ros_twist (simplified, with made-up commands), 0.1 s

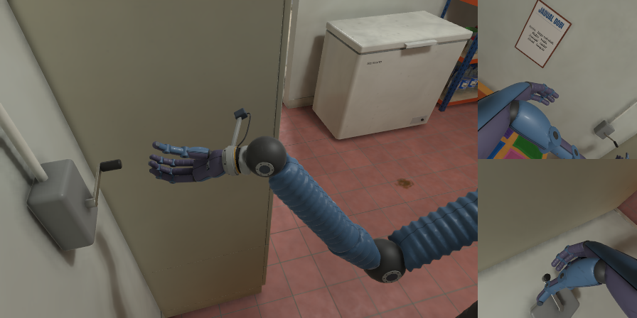R 953 -496 1232, 93 -14 35, 27 -41 -87, 58, tips 15 5 143, 23 78 142, 6 78 142, -10 79 138. L 605 172 1437, 54 -82 -19, -83 -55 3, 116, tips 15 27 139, 23 -111 142, 6 -111 142, -11 -111 137. Camera 905 23 1662, -18 -71 -68, -96 27 -2

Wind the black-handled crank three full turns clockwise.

right_twist: {linear: {x: -0.054, y: 0.005, z: 0.025}, angular: {x: -0.22, y: 0.09, z: -0.01}}
right_gripper: {position: 0.058}
right_thumb: {thumb_x: 0.000, thumb_y: 0.000, thumb_z: 0.000}
right_index: {index_x: 0.000, index_y: 0.000, index_z: 0.000}
right_middle: {middle_x: 0.000, middle_y: 0.000, middle_z: 0.000}
right_ring: {ring_x: 0.000, ring_y: 0.000, ring_z: 0.000}
left_twist: {linear: {x: 0.000, y: -0.001, z: 0.000}, angular: {x: 0.00, y: 0.00, z: 0.00}}
left_gripper: {position: 0.116}
left_thumb: {thumb_x: 0.000, thumb_y: 0.000, thumb_z: 0.000}
left_index: {index_x: 0.000, index_y: 0.000, index_z: 0.000}
left_middle: {middle_x: 0.000, middle_y: 0.000, middle_z: 0.000}
left_ring: {ring_x: 0.000, ring_y: 0.000, ring_z: 0.000}
